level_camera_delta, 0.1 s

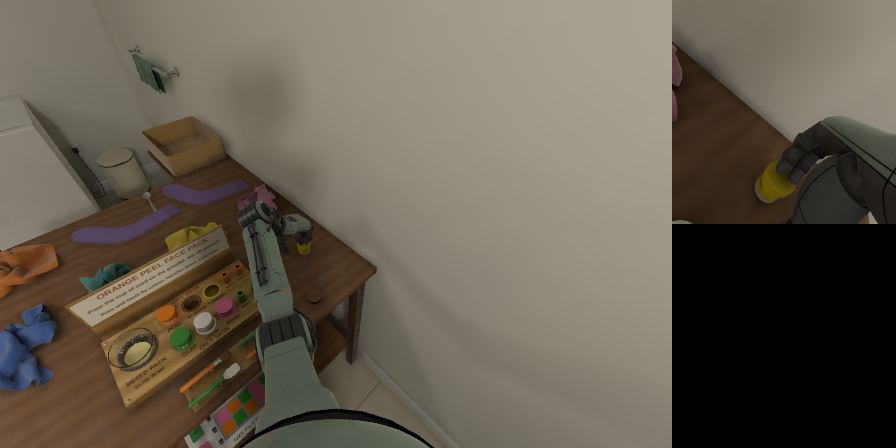R -138 747 671, 2 100 1, 67 -2 75, 58, tips 19 18 149, 30 96 150, 8 95 151, -13 48 80. Base. Head 0 44. Camera 813, 0 70 72, 100 0 0

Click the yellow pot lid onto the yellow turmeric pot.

R511491511498500502501t500500500i501500500m500501500r500500500 B500500500
